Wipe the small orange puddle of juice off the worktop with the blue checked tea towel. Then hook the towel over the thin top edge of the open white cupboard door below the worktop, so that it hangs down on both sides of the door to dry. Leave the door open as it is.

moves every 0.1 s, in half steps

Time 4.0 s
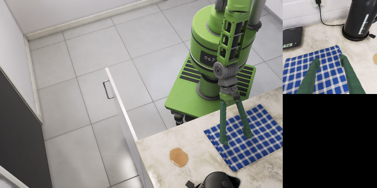C553 R585782391517579442404500472090e576624471

R503508497
hold
hold
hold
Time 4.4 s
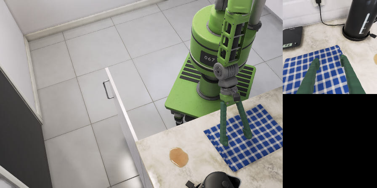C553 R585782391518579441404500472090e576625470

R500502500
R500508500
R500510500
R500510500
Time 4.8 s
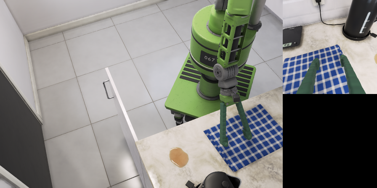C553 R585783391518579441404500472090e576626469

R499510502
R500510500
R500510500
R500510500
